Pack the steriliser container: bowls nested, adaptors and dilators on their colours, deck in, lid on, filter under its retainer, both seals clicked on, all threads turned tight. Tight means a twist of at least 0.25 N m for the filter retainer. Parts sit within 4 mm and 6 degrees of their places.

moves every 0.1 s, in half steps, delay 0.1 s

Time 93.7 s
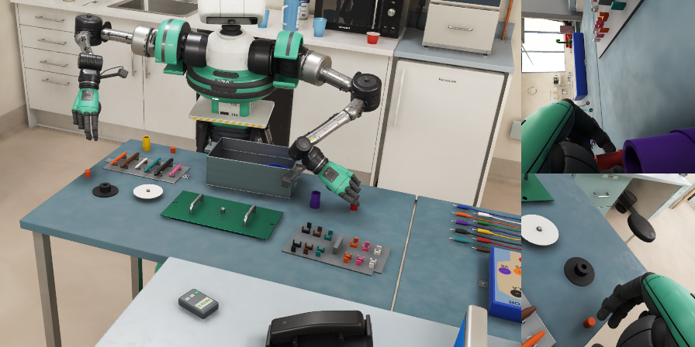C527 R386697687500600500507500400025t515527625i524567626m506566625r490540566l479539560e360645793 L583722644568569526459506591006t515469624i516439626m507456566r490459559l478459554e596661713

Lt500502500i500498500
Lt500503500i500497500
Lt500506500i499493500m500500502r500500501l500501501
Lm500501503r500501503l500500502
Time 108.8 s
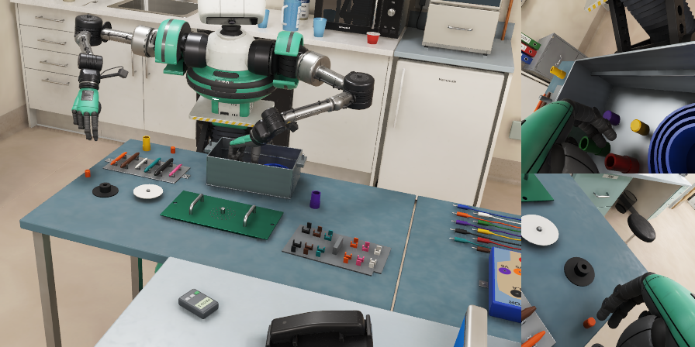C527 R386697687500600500507500400025t515527625i524567626m506566625r490540566l479539560e360645793 L502713675487599492563502422044t515483625i524424625m506424626r490460566l479461559e588654704

L517418493500498500500e514476512
L542424480497494504500e527478524
L566446468493490505500
L581470460491486507500
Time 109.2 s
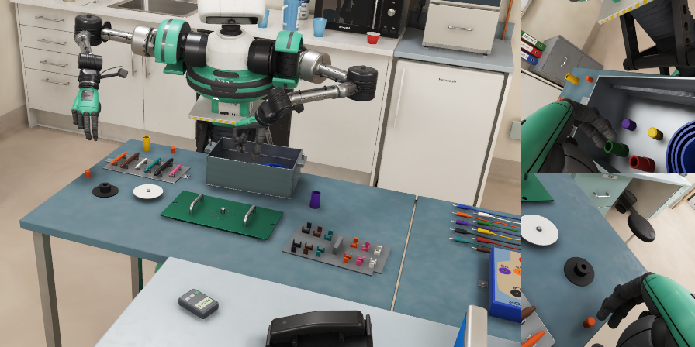C527 R386697688500600500507500400025t515527625i524567626m506566625r490540566l479539560e360645793 L508697672485598489565501424044t515483625i524424625m506424626r490460566l479461559e593650709

L590488457491484507500
L592496456491486509500
L592498456491486509500
L592498456491484507500
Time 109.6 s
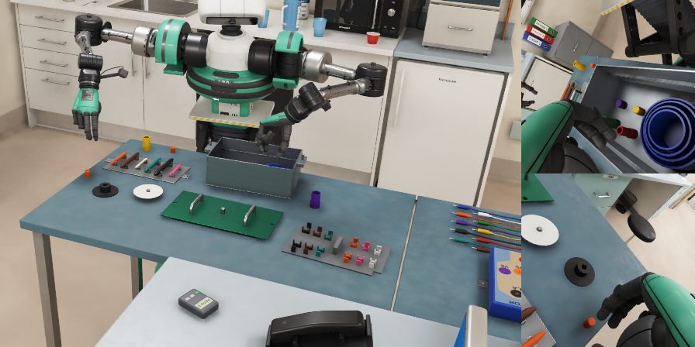C527 R386697687500600500507500400025t515527625i524567626m506566625r490540566l479539560e360645793 L527694662481596481573500431044t515483625i524424625m506424626r490460566l479461559e601651719

L590498455489484506500
L590498455489486506500
L586508457491486507500e513496522
L579528462491488507500
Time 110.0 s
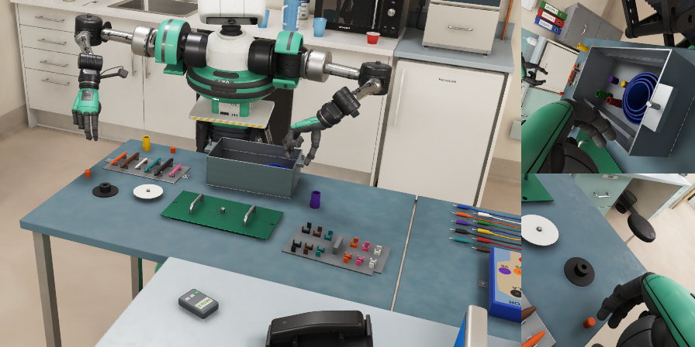C527 R386697687500600500507500400025t515527625i524567626m506566625r490540566l479539560e360645793 L546694652479593471580500440044t515483625i524424625m506424626r490460566l479461559e605652725

L557548470493490505500
L531566485
L511566494498498500500
L501552496
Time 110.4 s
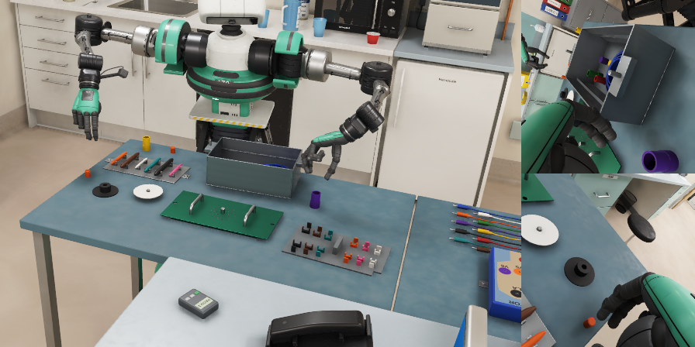C527 R386697687500600500507500400025t515527625i524567626m506566625r490540566l479539560e360645793 L557705646478592467583500445044t515483625i524424625m506424626r490460566l479461559e605654725

L498532500
L500514502
hold
hold
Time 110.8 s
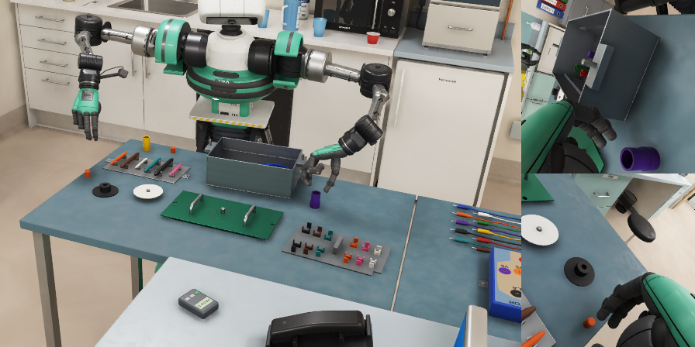C527 R386697687500600500507500400025t515527625i524567626m506566625r490540566l479539560e360645793 L557711646478592466583500445044t515483625i524424625m506424626r490460566l479461559e605654725

hold
L500514500t500494500i500505500m500506500
L500530498
L498536500t500495500i500505500m500506500
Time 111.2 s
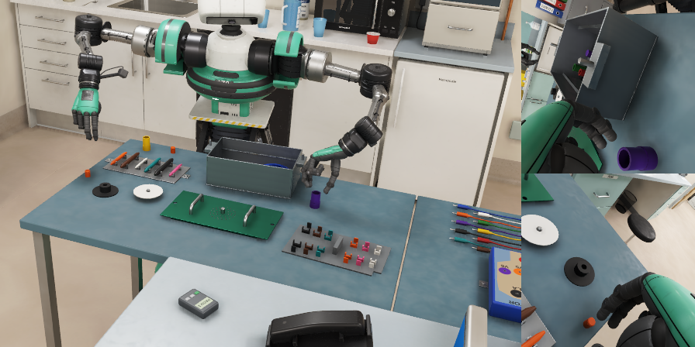C527 R386697688500600500507500400025t515527625i524567626m506566625r490540566l479539560e360645793 L557714646478592466584500445036t515479625i524427625m506428626r490460566l479461559e605655725

L498530500t500495500i500505500m500506500
L500518500t500495500i500505500m500506500
Lt500495500i500505500m500506500
Lt500495500i500505500m500506500
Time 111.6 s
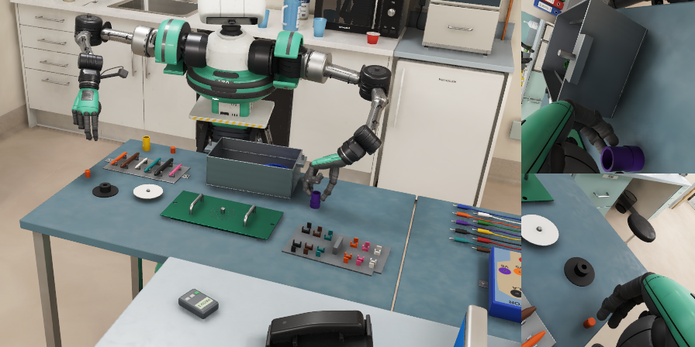C527 R386697687500600500507500400025t515527625i524567626m506566625r490540566l479539560e360645793 L557719646478592466584500445024t515474625i524433625m506435626r490460566l479461559e604656724

Lt500495500i500505500m500506500
Lt500498499i500501500m500502499
Lt501492498i500502499m500503498r500500499
L500498502t501486496i499505498m500505497r500500497l500500498
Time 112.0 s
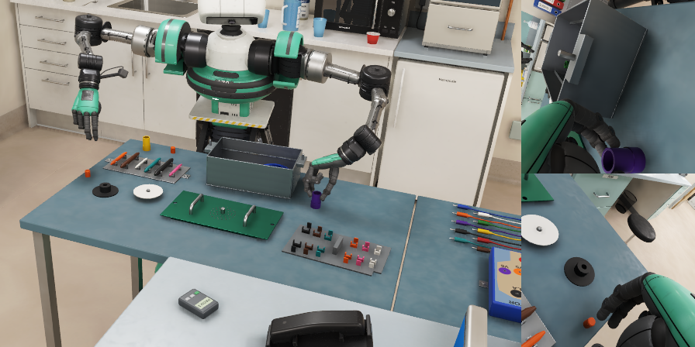C527 R386697687500600500507500400025t515527625i524567626m506566625r490540566l479539560e360645793 L557719646478592466584500445021t515473625i524435626m506437626r490460566l479461559e604656724

L500494502t501484496i499507498m500507497
L500476500r500500497l501500497
L500454500i499507498m500508497r500500497
L500430502l501499498
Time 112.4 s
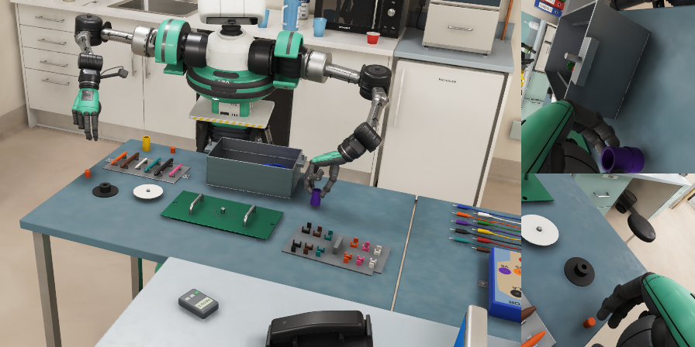C527 R386697687500600500507500400025t515527625i524567626m506566625r490540566l479539560e360645793 L557714646478592466583500445019t515471624i524436625m506438626r490460562l479461556e605655725

L499412504r500500497l500500498
L495400505500502500500
L486400510500506500500t502485496r500499497l500500498e500476498
L462422526500514500500
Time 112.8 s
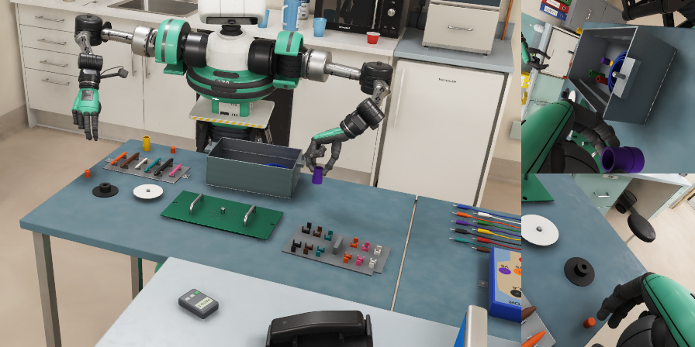C527 R386697687500600500507500400025t515527625i524567626m506566625r490540566l479539560e360645793 L555694647477591466583500444019t515471625i524436625m506438626r490460559l479460554e605651726

L435450543500524500500
L419480552500530500500r500499498l500499498
L415498554500532500500
L414508556502532500500
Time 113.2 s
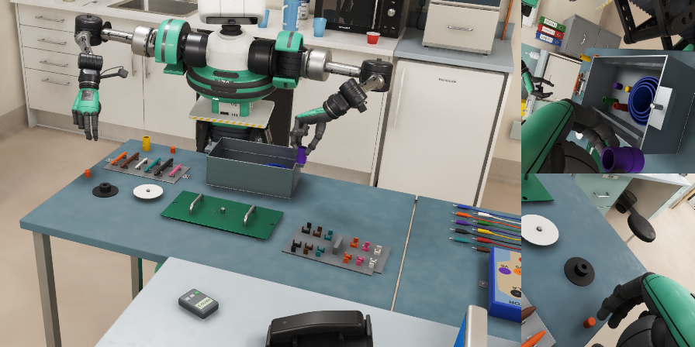C527 R386697688500600500507500400025t515527625i524567626m506566625r490540566l479539560e360645793 L539687658471591471570499428019t515471625i524436625m506438626r490459557l478459551e604650724

L413508555502532500500r499499499l500499499
L412508557500532500500
L410510557500532502500e477496466
L413508555500532502500
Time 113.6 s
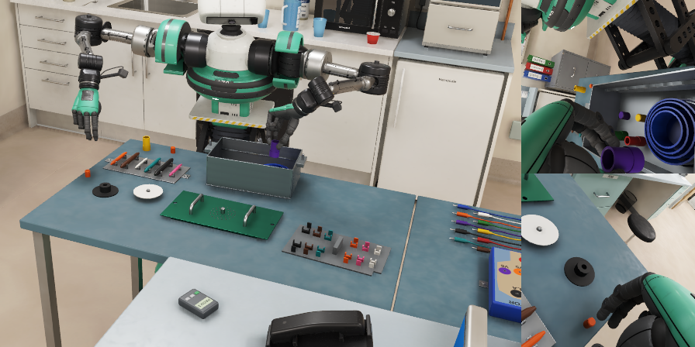C527 R386697687500600500507500400025t515527625i524567626m506566625r490540566l479539560e360645793 L520689670465591479551499414019t515471625i524436625m506438626r490458556l478458551e601650718

L413508555500532500500
L412510557500534500500
L413510555502532502500e455500451
L419522550502530502500e453502452
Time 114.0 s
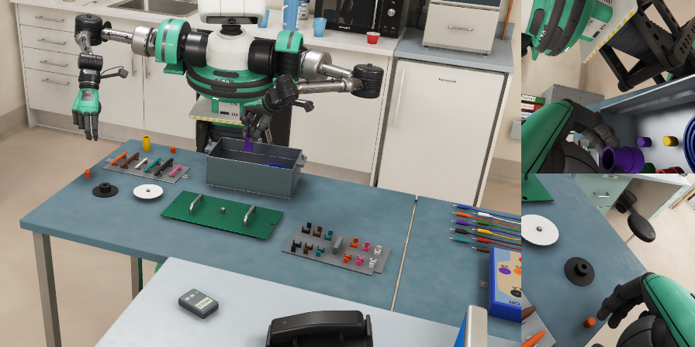C527 R386697687500600500507500400025t515527625i524567626m506566625r490540566l479539560e360645793 L501691683461591488528500404019t515471625i524436625m506438626r490458556l478458551e592650708

L430540544500526500500e456510459
L455562527500516500500e468520473
L480572513500508502500e482524487
L495564503500502502500
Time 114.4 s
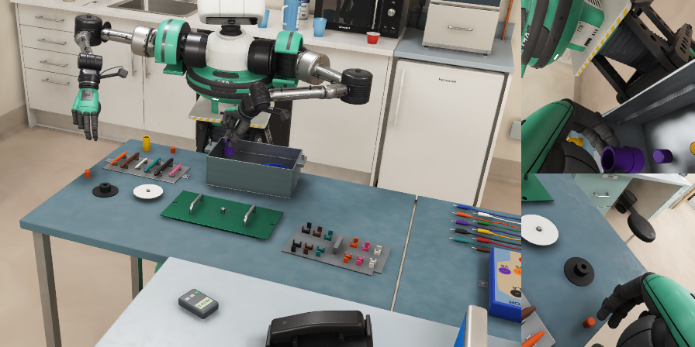C527 R386697687500600500507500400025t515527625i524567626m506566625r490540566l479539560e360645793 L490703689460591494515500401019t515471625i524436625m506438626r490458556l478458551e585654702

L500546500
L500522500
L500506502
hold
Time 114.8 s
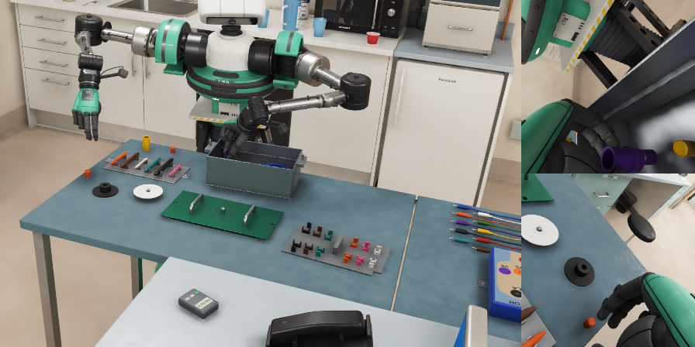C527 R386697687500600500507500400025t515527625i524567626m506566625r490540566l479539560e360645793 L490710690459591493515500401019t515471625i524436625m506438626r490458556l478458551e585656701

hold
L502500500500500498500
L498502500502500490500
L496504499502500484500
L496508499502500488500
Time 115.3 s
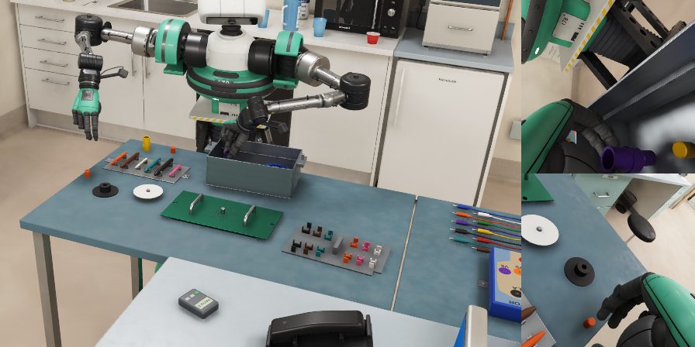C527 R386697688500600500507500400025t515527625i524567626m506566625r490540566l479539560e360645793 L490710690463593494515500401019t515471625i524436625m506438626r490458556l478458551e582656700

L498510500
L502510502
L502510502
L500510500
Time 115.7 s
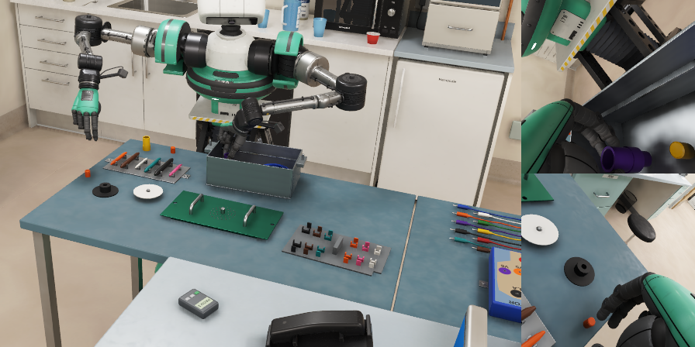C527 R386697687500600500507500400025t515527625i524567626m506566625r490540566l479539560e360645793 L490712690467594495515500401019t515471625i524436625m506438626r490458556l478458551e582657699

L500510500
L500512500
L500512500
L500510500
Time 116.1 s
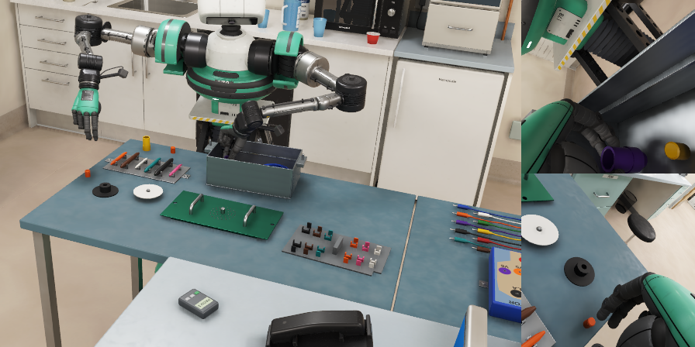C527 R386697687500600500507500400025t515527625i524567626m506566625r490540566l479539560e360645793 L490715690467594495515500401019t515471625i524436625m506438626r490458556l478458551e581658699

L500510500
L500510500
L500510500
hold
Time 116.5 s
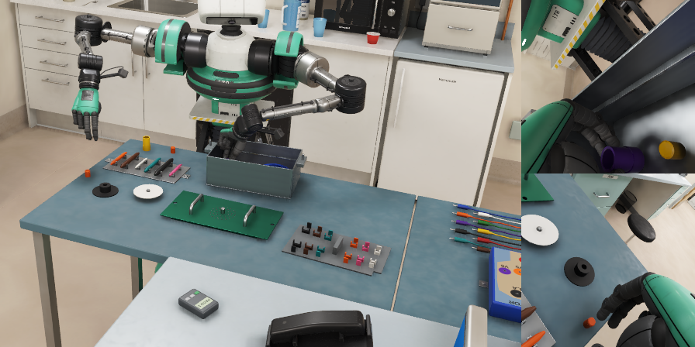C527 R386697687500600500507500400025t515527625i524567626m506566625r490540566l479539560e360645793 L490717690467594495515500401019t515471625i524436625m506438626r490458556l478458551e581659699

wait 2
Lt500492498i499504499m500504499
Lt501500500i500501500m500501500
Lt500501500i500499500m500499500
Lt500501500i500498500m500498500
Lt500502500i500497500m500498500
Lt500503500i500497500m500497500
Lt500504500i500496500m500494500r500500503l500501503
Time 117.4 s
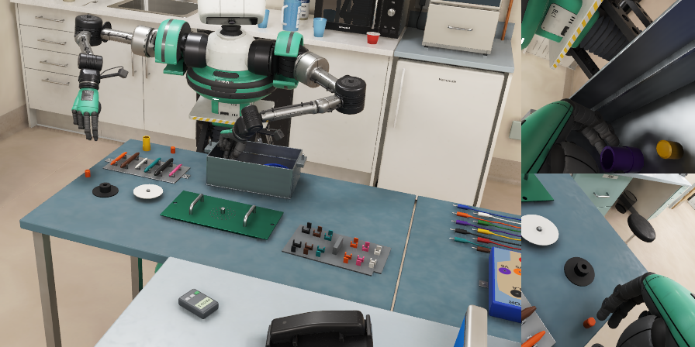C527 R386697687500600500507500400025t515527625i524567626m506566625r490540566l479539560e360645793 L490718690467594495515500401026t515475625i524432625m506435626r490458556l478458551e581659699

Lr500501503
Lt500501500r500502507l501502506
Ll501500503
Lm500500499r500500504l500499503
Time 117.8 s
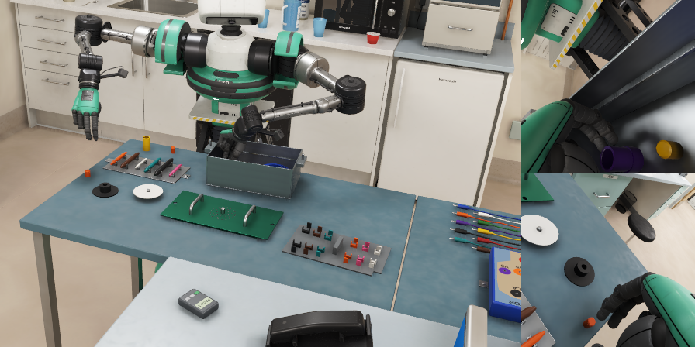C527 R386697687500600500507500400025t515527625i524567626m506566625r490540566l479539560e360645793 L490718690467594495515500401032t515477625i524429625m506430626r490460562l478460556e581659699

L500498500r500500502l500500502
L500486500r500500502e502490500
L500466500r500500502e502480500
L500440500l501500501e504474501
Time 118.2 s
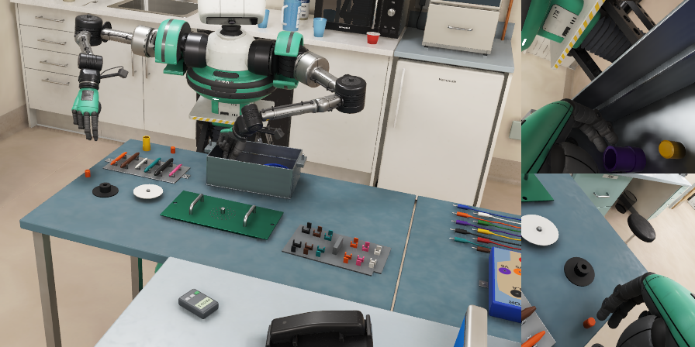C527 R386697687500600500507500400025t515527625i524567626m506566625r490540566l479539560e360645793 L490714690467594495515500401032t515477625i524429625m506430625r490460565l478460558e581657699

L500418502e504470501
L493408495500496500500l501501501e498468498
L483410479502486498500e487468492
L469436465502476498500
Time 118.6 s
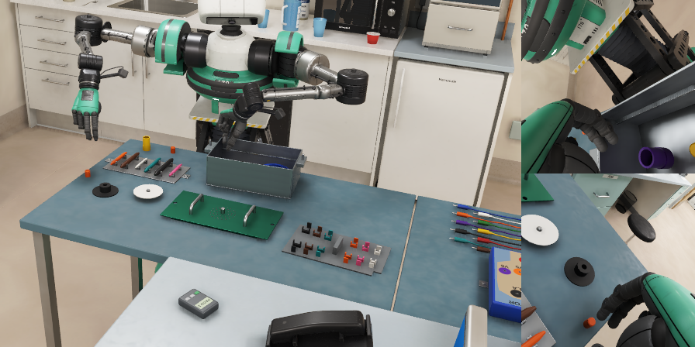C527 R386697688500600500507500400025t515527625i524567626m506566625r490540566l479539560e360645793 L488696688467594493520500402032t515477625i524429625m506430625r490460566l479461559e581650699

L459476453503468496500
L452504444503464496500
L452516442503464496500
L452518444502462498500e466498483
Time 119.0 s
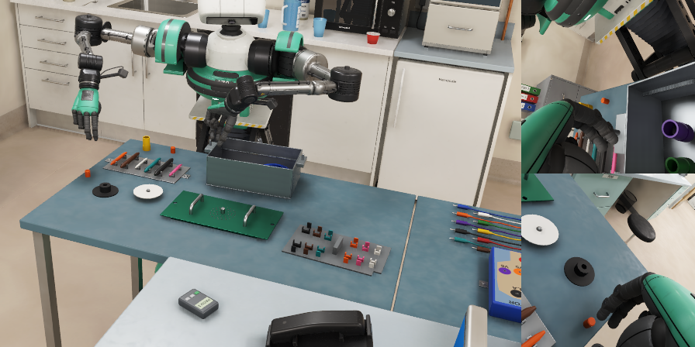C527 R386697687500600500507500400025t515527625i524567626m506566625r490540566l479539560e360645793 L479694676473595488543501410032t515477625i524429625m506430625r490460566l479461559e574649694

L452518444502462498500e466496485
L452518444500462498500e462498484
L450520444501462496500e462500486
L450522442503462496500e458500485
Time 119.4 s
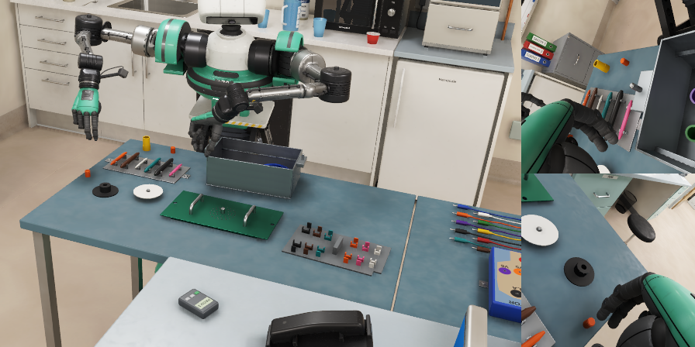C527 R386697688500600500507500400025t515527625i524567626m506566625r490540566l479539560e360645793 L469698664479596483566502425032t515477625i524429625m506430625r490460566l479461559e565649691

L450520442502462498500
L452518442500462498500
L452520442501462496500
L454518444501464496500
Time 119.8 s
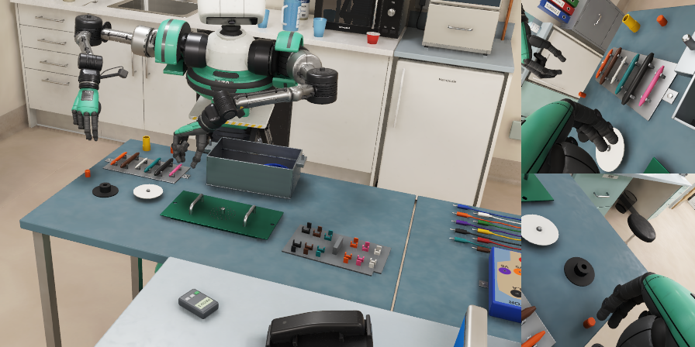C527 R386697687500600500507500400025t515527625i524567626m506566625r490540566l479539560e360645793 L459702651487597481584501446032t515477625i524429625m506430625r490460566l479461559e555649688

L455518449500466498500e449496492
L464516458500472498500
L473510467500478498500
L485508479500486500500
